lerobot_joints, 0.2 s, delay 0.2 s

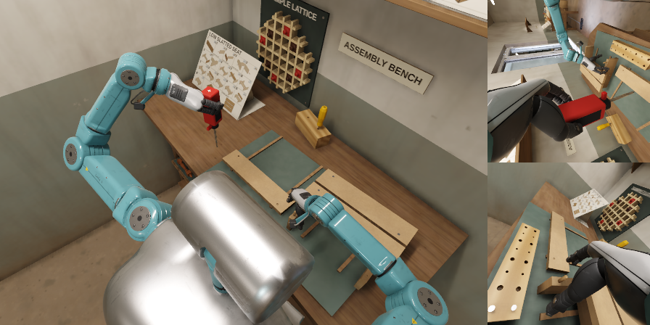R joints 78 17 -80 104 55 -64 33, 448 75 118, -1 5 -100, 58 81 4, 90, tips 15 -7 125, 23 96 127, 6 101 126. L joints 125 95 -66 115 123 -76 -71, 379 378 452, 79 6 -61, -7 100 0, 36, tips 15 -21 124, 24 -72 126, 6 -71 125. Torso joints 315. Base. Camera -25 -134 959, 47 44 -77, 69 -73 0
{"right_j1.pos": 78.4, "right_j2.pos": 16.9, "right_j3.pos": -79.6, "right_j4.pos": 103.9, "right_j5.pos": 55.2, "right_j6.pos": -64.0, "right_j7.pos": 33.4, "right_grip.pos": 94, "right_thumb_x.pos": 14.9, "right_thumb_y.pos": -6.7, "right_thumb_z.pos": 124.6, "right_index_x.pos": 23.4, "right_index_y.pos": 96.3, "right_index_z.pos": 127.1, "right_middle_x.pos": 6.5, "right_middle_y.pos": 101.1, "right_middle_z.pos": 125.5, "left_j1.pos": 124.9, "left_j2.pos": 95.0, "left_j3.pos": -66.3, "left_j4.pos": 115.4, "left_j5.pos": 123.4, "left_j6.pos": -76.3, "left_j7.pos": -71.2, "left_grip.pos": 37, "left_thumb_x.pos": 15.4, "left_thumb_y.pos": -21.0, "left_thumb_z.pos": 123.8, "left_index_x.pos": 23.7, "left_index_y.pos": -72.5, "left_index_z.pos": 125.7, "left_middle_x.pos": 6.4, "left_middle_y.pos": -71.1, "left_middle_z.pos": 125.1, "t1.pos": 314.8, "forward.pos": 0.0, "left.pos": 0.0, "turn_left.pos": 0.0}

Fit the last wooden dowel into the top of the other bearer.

{"right_j1.pos": 80.7, "right_j2.pos": 16.8, "right_j3.pos": -77.8, "right_j4.pos": 104.8, "right_j5.pos": 57.8, "right_j6.pos": -66.3, "right_j7.pos": 33.6, "right_grip.pos": 95, "right_thumb_x.pos": 14.9, "right_thumb_y.pos": -7.1, "right_thumb_z.pos": 124.9, "right_index_x.pos": 23.3, "right_index_y.pos": 100.5, "right_index_z.pos": 125.0, "right_middle_x.pos": 6.4, "right_middle_y.pos": 101.3, "right_middle_z.pos": 125.5, "left_j1.pos": 124.9, "left_j2.pos": 95.0, "left_j3.pos": -66.2, "left_j4.pos": 115.4, "left_j5.pos": 123.4, "left_j6.pos": -76.4, "left_j7.pos": -71.1, "left_grip.pos": 21, "left_thumb_x.pos": 19.6, "left_thumb_y.pos": -57.0, "left_thumb_z.pos": 111.1, "left_index_x.pos": 21.4, "left_index_y.pos": -51.9, "left_index_z.pos": 119.9, "left_middle_x.pos": 5.6, "left_middle_y.pos": -52.9, "left_middle_z.pos": 117.9, "t1.pos": 314.9, "forward.pos": -0.1, "left.pos": 0.0, "turn_left.pos": 0.0}
